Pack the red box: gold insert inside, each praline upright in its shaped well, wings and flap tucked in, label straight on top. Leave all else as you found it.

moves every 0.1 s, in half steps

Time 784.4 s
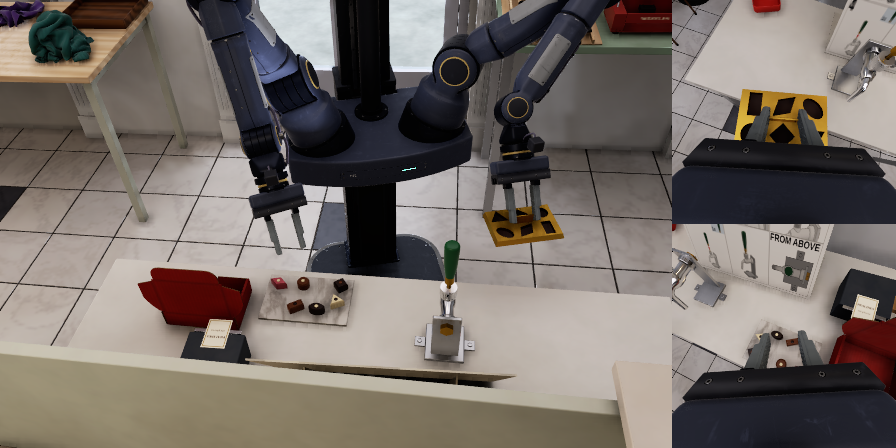C544 R460728469519576439405500470040e437612533 L583729481506576436400500491039e629636558

B461456470
B464459472
B471466478
L503500500 B480476485
B489487491
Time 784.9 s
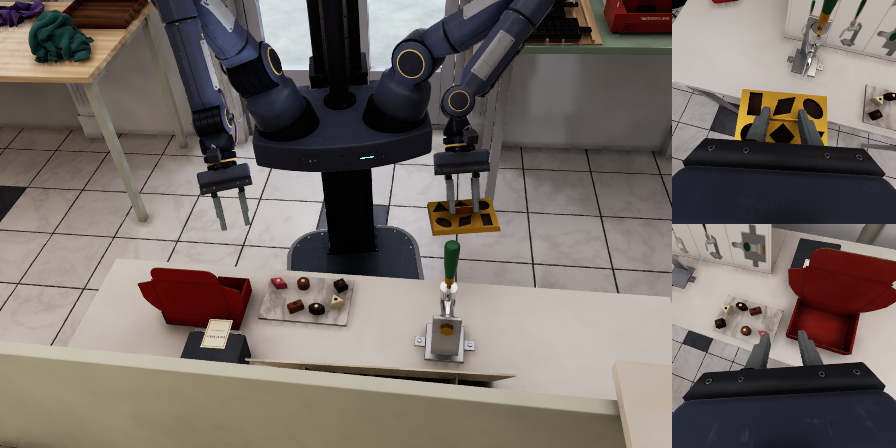C544 R431728487515576437402501478040e412612555 L555729489501576436400500499039e606636562

B496492495
B498485492
B497471484
B494457477
B492446471
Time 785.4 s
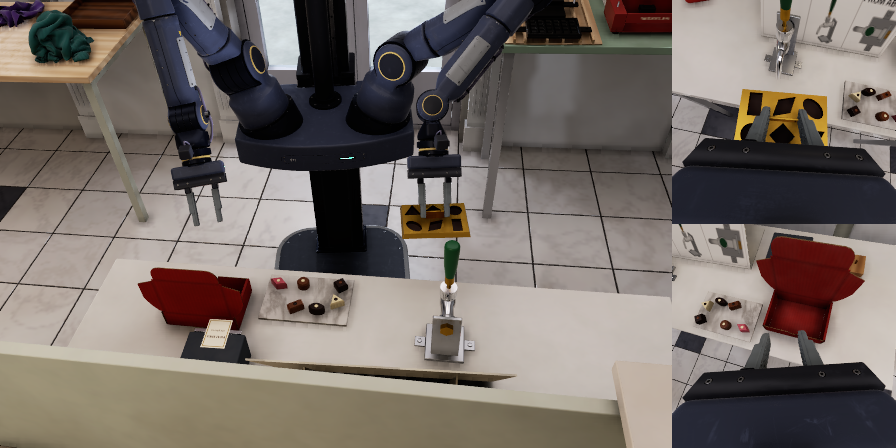C544 R412728492511577437401500483040e398612561 L536729487497577436400500504039e593636559

B491441468
B491440467
B492441468
B493449472
B494460478
